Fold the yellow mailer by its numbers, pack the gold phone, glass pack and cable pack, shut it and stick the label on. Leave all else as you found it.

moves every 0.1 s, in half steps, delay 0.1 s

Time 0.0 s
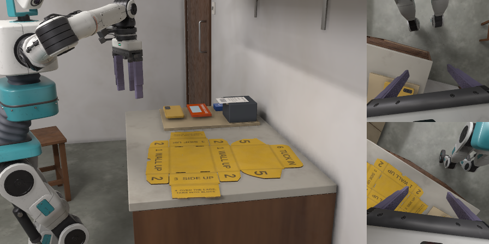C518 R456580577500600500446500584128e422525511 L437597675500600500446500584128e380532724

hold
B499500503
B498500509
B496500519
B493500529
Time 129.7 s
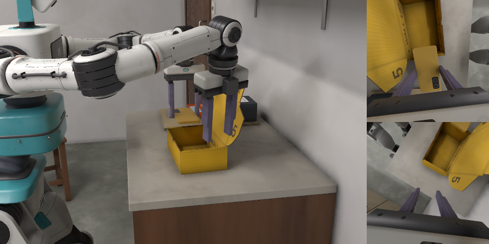C518 R522588494496598517584494553055e461537444 L502601574499600500402499479074e450547629

L519500415
L519500415501500498500
L519498415
L519500415
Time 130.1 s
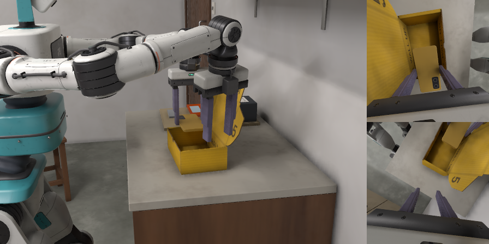C518 R522588494496598517584494553055e461537444 L506601558499600500402499478074e454545611

L517508421
L512536445
L506566472
L503584493
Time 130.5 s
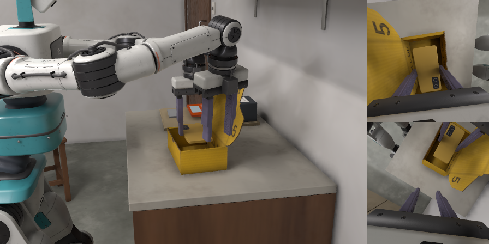C518 R522588494496598517584494553055e461537444 L508609546500600501402500479074e454548597

L501582498
L500560500
L501536498500500500511
L500514500
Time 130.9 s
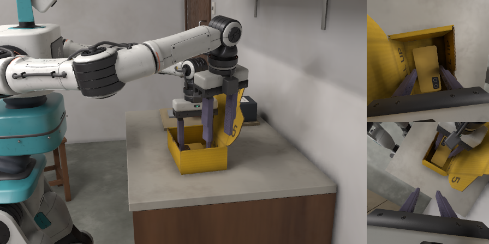C518 R522588494496598517584494553055e461537444 L509623545500600500402500479074e454554596

hold
L499500502
hold
hold
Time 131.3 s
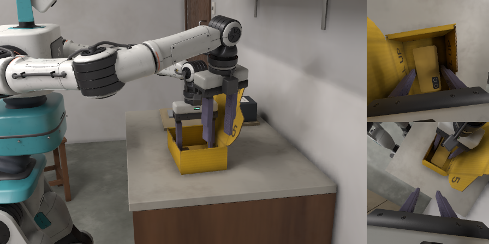C518 R522588494496598517584494553055e461537444 L509624545500600500402500479085e454555597

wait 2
L500466500
L500430500500500500507
L499408502
L497406507
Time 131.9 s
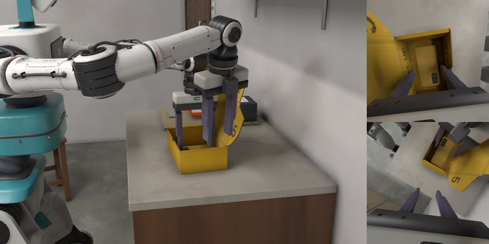C518 R522588494496598517584494553055e461537444 L508611546500600500402500479085e454548598

L493420536500502500500
L486442565
R499500502 L482468589499502502500
L478488599499502502500e488510600
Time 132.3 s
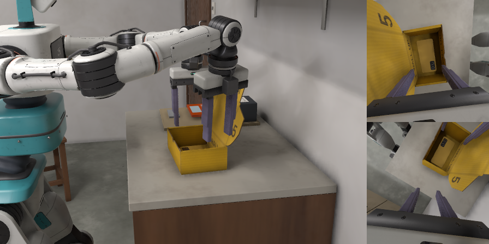C518 R522588494496598517584494553055e461537444 L506598558500600500402500480092e454543612

L477496600499502502500e482516598
L477496600501502503500e474506591
L478496599502502501500e471490588
Re500494500 L478496599502502501500e464486585
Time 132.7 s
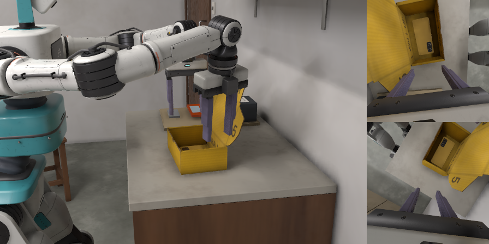C518 R522588494496598517584494553055e461537444 L500596583501600500402501482092e449544633

L482496600499502502500
L488496600499502502500
L501496601
L514498599502502501500
